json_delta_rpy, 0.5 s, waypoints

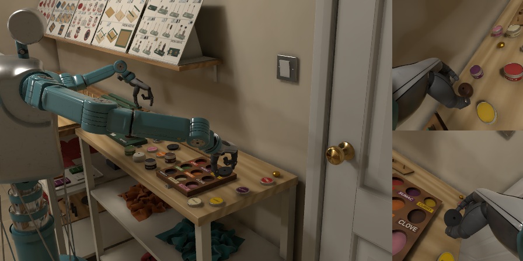R 514 -634 84, 14 19 -97, 99 -3 13, 30, tips 15 15 124, 15 77 125, 6 43 67. L 664 240 85, -6 -14 -99, -90 43 0, 35, tips 14 -13 124, 15 -81 126, 6 -44 74. Base. Camera -211 -1596 656, 51 79 -34, 83 -55 -4

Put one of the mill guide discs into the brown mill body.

{"right": {"position": {"x": -9.7, "y": 90.0, "z": 38.1}, "rotation": {"roll": 0.0, "pitch": -3.1, "yaw": -0.6}, "grip": 0.16, "thumb": {"thumb_x": 0.2, "thumb_y": 7.4, "thumb_z": -0.7}, "index": {"index_x": 0.6, "index_y": -6.5, "index_z": -0.7}, "middle": {"middle_x": 0.0, "middle_y": 1.0, "middle_z": -2.7}}, "left": {"position": {"x": -0.3, "y": 0.0, "z": -0.1}, "thumb": {"thumb_x": 0.1, "thumb_y": -0.1, "thumb_z": 0.0}, "index": {"index_x": 0.0, "index_y": -0.2, "index_z": 0.0}, "middle": {"middle_x": 0.0, "middle_y": 0.2, "middle_z": -0.5}}}
